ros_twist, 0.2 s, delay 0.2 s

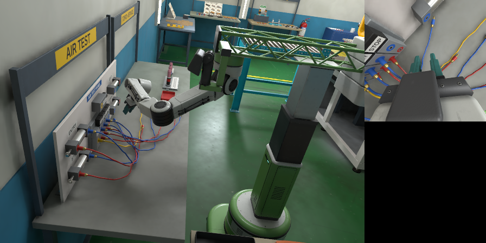R 838 -142 159, 42 -27 -87, -55 -83 -1, 27. Base. Camera 546 1331 953, -2 -87 -49, -99 -4 12

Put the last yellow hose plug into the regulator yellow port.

twist: {linear: {x: -0.045, y: -0.233, z: -0.053}, angular: {x: -0.01, y: 0.01, z: -0.55}}
gripper: {position: 0.027}
cmd_vel: {linear: {x: 0.000, y: 0.000}, angular: {z: 0.00}}
